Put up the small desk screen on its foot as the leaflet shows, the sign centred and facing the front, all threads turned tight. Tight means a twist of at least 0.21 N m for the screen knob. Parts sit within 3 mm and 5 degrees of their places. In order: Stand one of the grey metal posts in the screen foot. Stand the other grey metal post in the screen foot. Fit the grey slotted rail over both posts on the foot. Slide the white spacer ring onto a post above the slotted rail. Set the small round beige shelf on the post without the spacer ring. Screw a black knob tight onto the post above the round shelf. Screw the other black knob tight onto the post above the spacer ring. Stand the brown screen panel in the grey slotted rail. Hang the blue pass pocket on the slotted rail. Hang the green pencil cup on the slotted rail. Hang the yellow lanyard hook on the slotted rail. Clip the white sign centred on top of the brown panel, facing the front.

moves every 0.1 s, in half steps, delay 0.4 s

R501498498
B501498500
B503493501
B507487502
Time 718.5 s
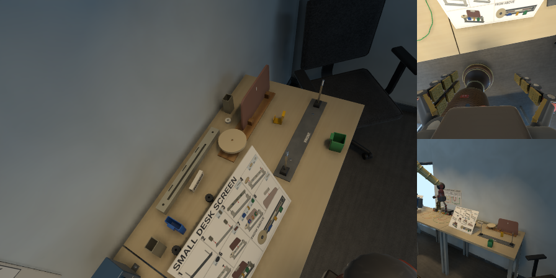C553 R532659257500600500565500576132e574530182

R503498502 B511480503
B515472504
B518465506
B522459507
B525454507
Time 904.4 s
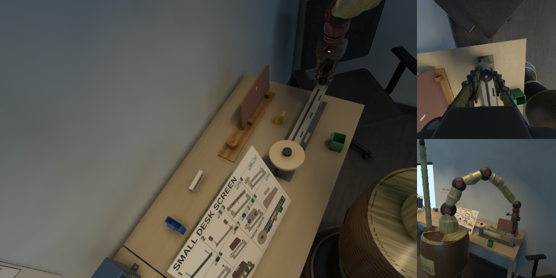C553 R584691450500600499575500433029e599556369

R500496497500534500500
R500496497500498500500
hold
hold
hold
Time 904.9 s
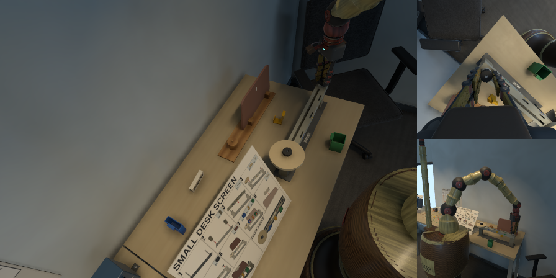C553 R583691450500600499523499403029e599556369

hold
R500496497500520500500
R500496497500544500500
R500496497500560500500
R500496497500560500500
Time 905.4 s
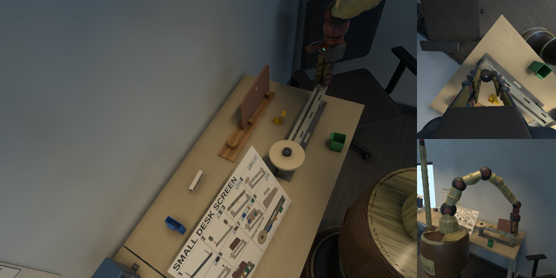C553 R583691450500600499521499402029e599556369

R500496497500540500500
hold
hold
hold
R502496497500502500522
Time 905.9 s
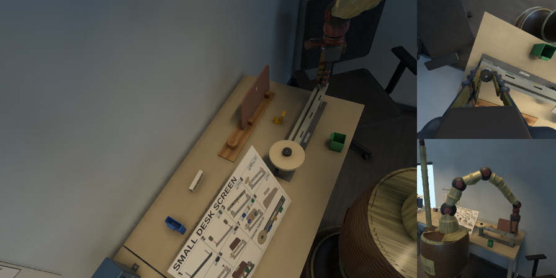C553 R583691450500600499484499401029e599556370

hold
hold
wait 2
R500496497500502500500
R500496497
R500496497
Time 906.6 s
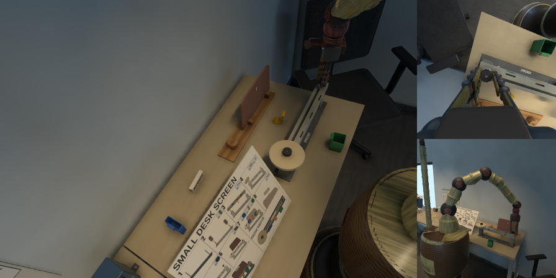C553 R583691450500600499481500402030e599556369

hold
hold
hold
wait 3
R500472497
R495448496500498500500
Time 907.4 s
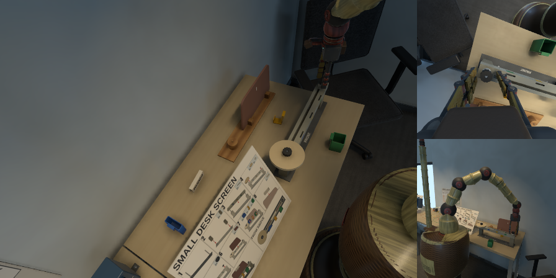C553 R583691450500600499480499402052e599556370

R472428500502484501500
R440430501500468500500
R401444505500450500500
R377466507500438500500
R367480506500432500500
R367480506500432500500
R368478505499432502500
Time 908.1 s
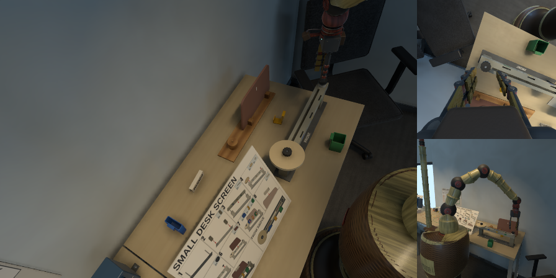C553 R580681450500600500487500401052e597551365

R370478506500432503500
R380478506500436503500
R391482505502442501500
R411484503502454501500
R429488502500464503500
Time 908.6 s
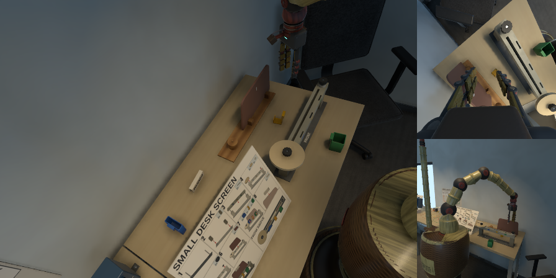C553 R546673452501600500546499411052e582555366

R453488501500476503500
R473492499499484502500
hold
R497496498502498501500
hold
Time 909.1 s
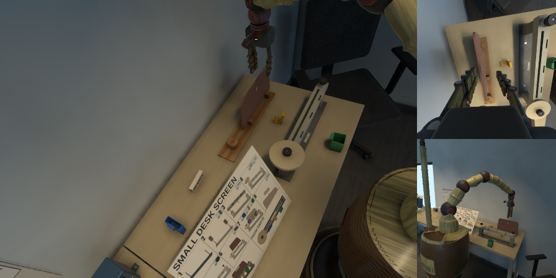C553 R521670453501600500579499439052e570561369

hold
hold
hold
hold
hold
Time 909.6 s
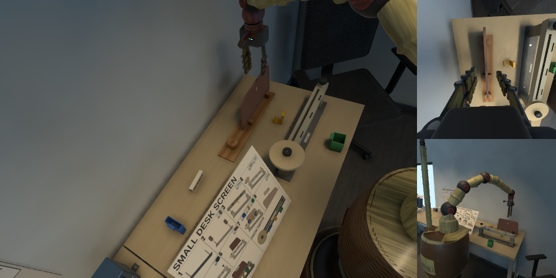C553 R516669454500600500585500447052e568563369

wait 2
R501518496500500500472
R499542494
R499562494
R497562498
R499562494
R501558496
R501546496
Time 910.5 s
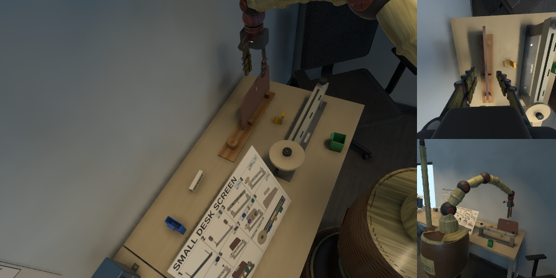C553 R516673453500600500585500447051e567564370

R502534497
R501518496
hold
R500494497
hold
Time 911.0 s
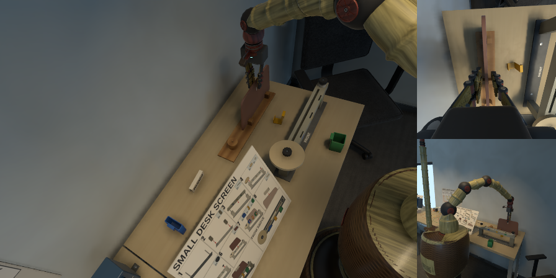C553 R515689453500600500585500447024e565571374

hold
R501496498500500500476
hold
hold
hold
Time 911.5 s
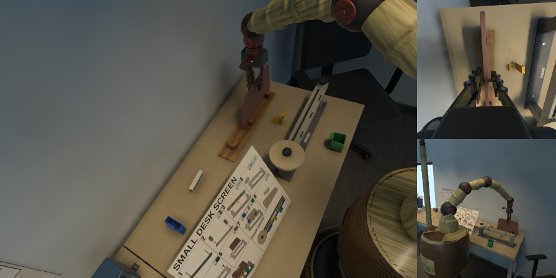C553 R515692453500600500585500447024e565572374

hold
hold
hold
hold
hold
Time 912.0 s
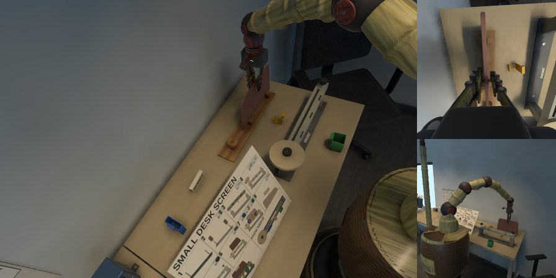C553 R515692454500600500585500447016e565572374

hold
hold
hold
R500472497
R501442496
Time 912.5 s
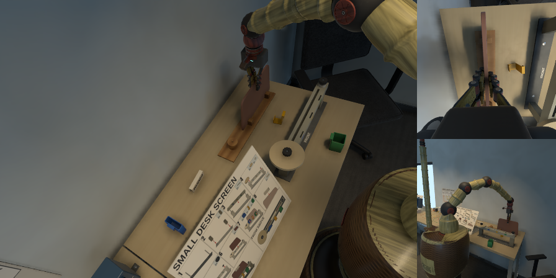C553 R515692453500600500585500447008e565572374

R506400492
R519378482
R543378462
R567394438
R588422419
R598444409
R605460404
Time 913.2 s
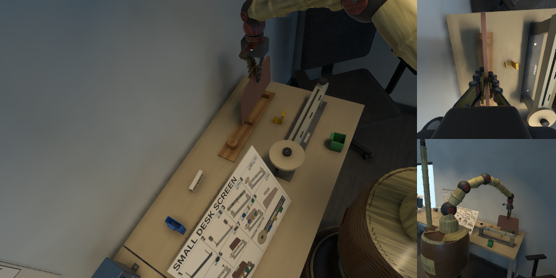C553 R517676452500600500585501447008e568563369

R605464404497500498500
R600464411
R592470417
R572492435
R550518453
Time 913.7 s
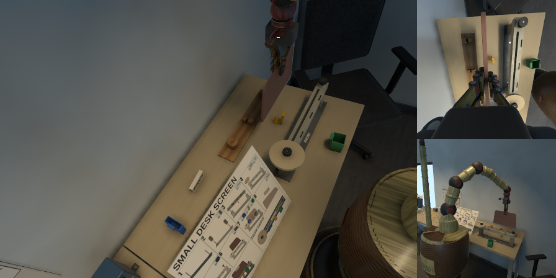C553 R538658434499600501585502447008e584543350

R526530474
R509524489
R502510497
hold
hold
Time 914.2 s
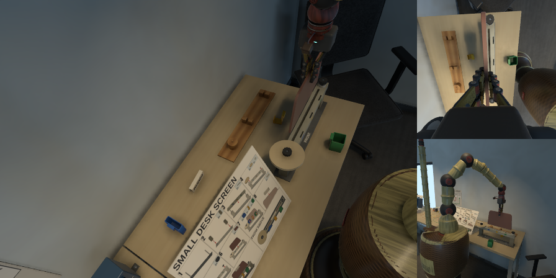C553 R558655416499600501585501447008e595533333

hold
hold
R500496497
hold
hold
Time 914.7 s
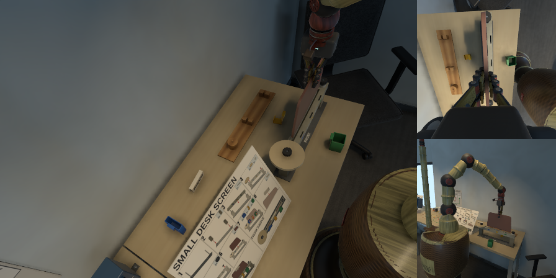C553 R560659415500600500585500447008e595534334

hold
hold
R504500498499500502500
R508506499496500502500
R508508499
R506504499499500502500
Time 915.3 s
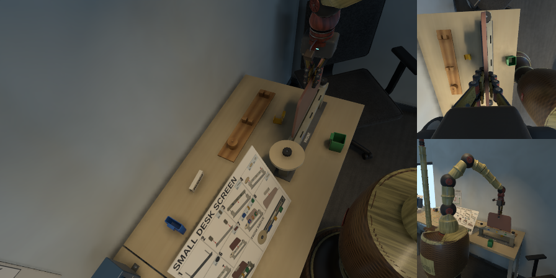C553 R560659415500600500585500447008e595534334

R504498498
hold
hold
hold
hold
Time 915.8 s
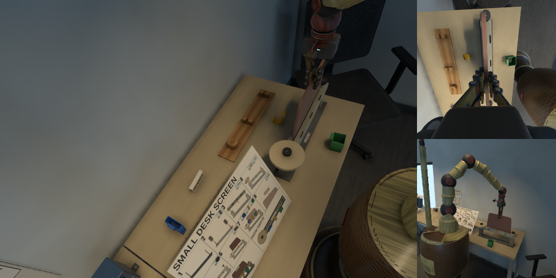C553 R561661415499600498585500447008e595535336

R500496497
R500498497
R500502497
R500504497
R501504496
R501504496
R499504494
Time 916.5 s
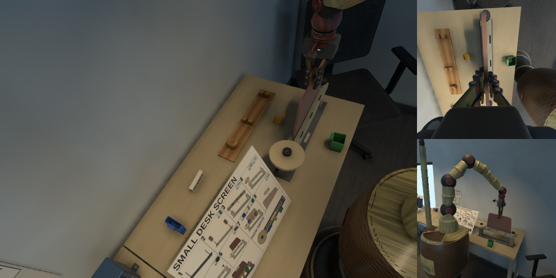C553 R561662415499600498585500447008e596535336

R499504494501500498500
R498506493502500497500
R498506493504500498500
R499506494
R501506496
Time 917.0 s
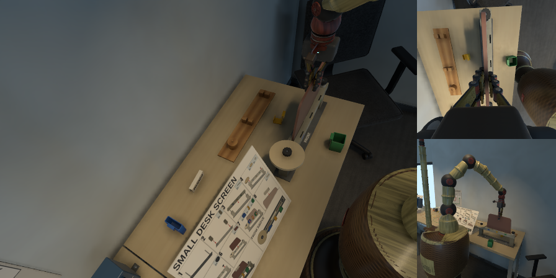C553 R561664415499600498585500447008e595535337

R501508496
R501508496
R500504497
R500500497
hold
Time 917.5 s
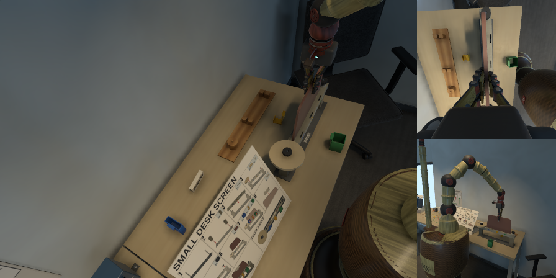C553 R560666415500600500585500447008e594536337

R502500497
hold
hold
R501500498
hold
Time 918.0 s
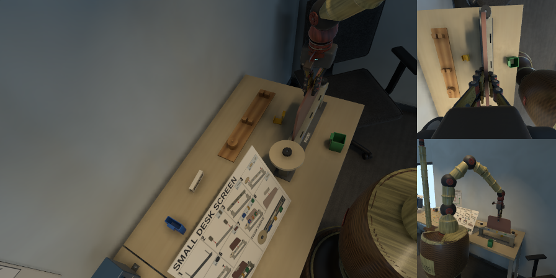C553 R560668415500600500585500447008e594537338

hold
R501496498
hold
hold
hold
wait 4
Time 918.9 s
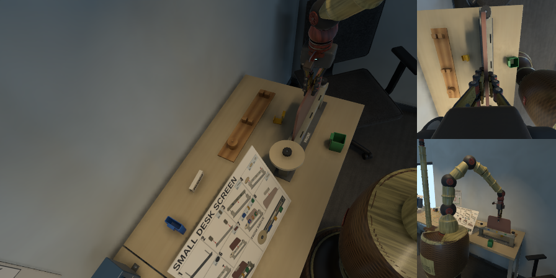C553 R560668415500600500585500447008e594537338

hold
hold
hold
hold
R500496497500500500518
R501498496
R502500497
hold
hold
R500498497
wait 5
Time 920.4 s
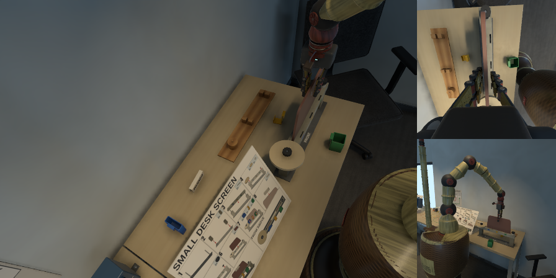C553 R560669415500600500585500447025e594537338

hold
hold
R501474498500500500540
R500446497500500500540
R498412496500498500540
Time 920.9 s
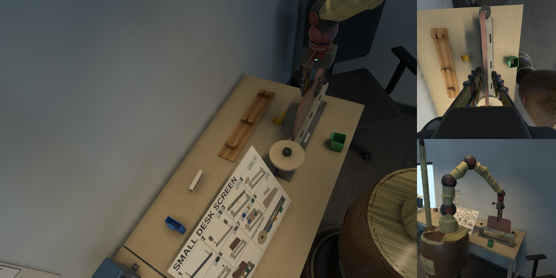C553 R560669415500600500585500447026e594537338

R492396488500494500540
R466392475500476500540
R437410454499456502540
R409448435496438502540
R393486425496428502540
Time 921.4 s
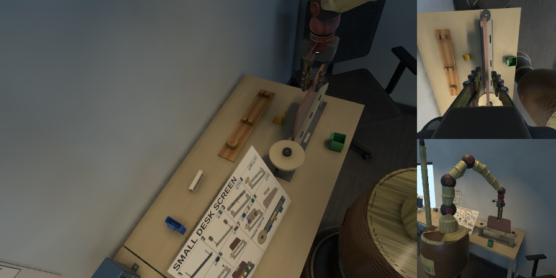C553 R560660414500600499585500447026e596534334

R389510421496424502539
R389516421496422505500
R390518420498422506500
R390518420497422507500
R388518419497422507500
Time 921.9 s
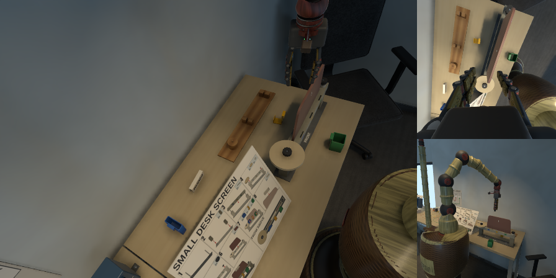C553 R544643403499600499599500484060e595530324

R389518421497422507500
R389518421498422509500
R389518421498422509500
R390518420498424509500
R389518421498424509500
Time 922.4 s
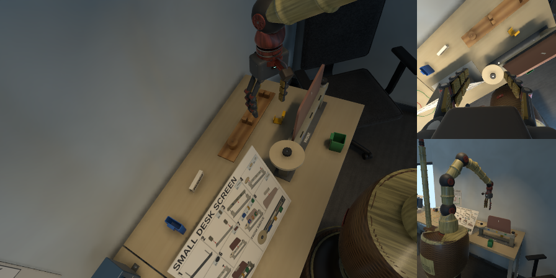C553 R516647383498600496587504549090e586531322

R389520421500422510500
R390520423498422512500
R390518423498422512500
R390516423498424512500
R390518423501424511500
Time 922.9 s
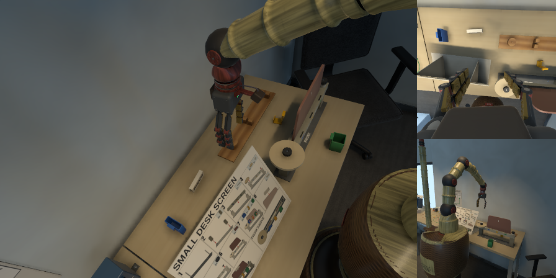C553 R488652364497600493538507592090e571536321

R390520423500424513500
R392526424500424513500
R395536426502426514500
R406560432503434512500
R421582442501442511500
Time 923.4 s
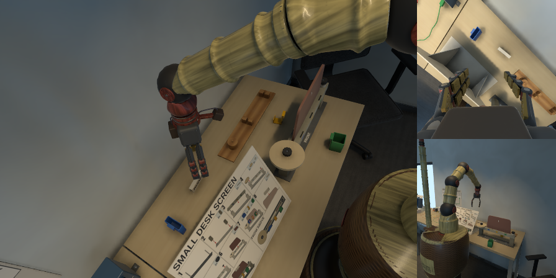C553 R460657344495599490473508596090e554544319

R444608458501458508500
R466620475499474507500
R487622487499488504500
R498610496
R503592500
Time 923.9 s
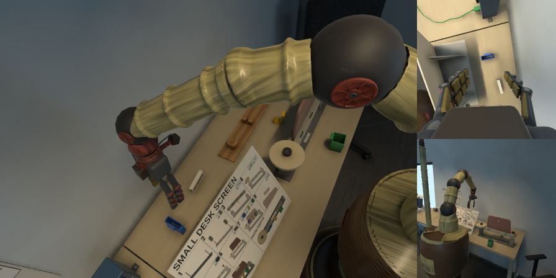C553 R437667328493599488426503567090e534558315

R504574501
R504550501500500503500
R504528501
R504510501
hold
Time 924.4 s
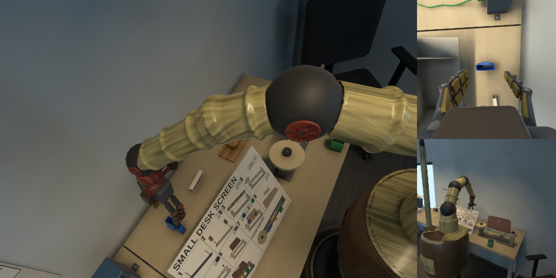C553 R430697323493599487416501554090e523573315

hold
hold
hold
hold
R505496504
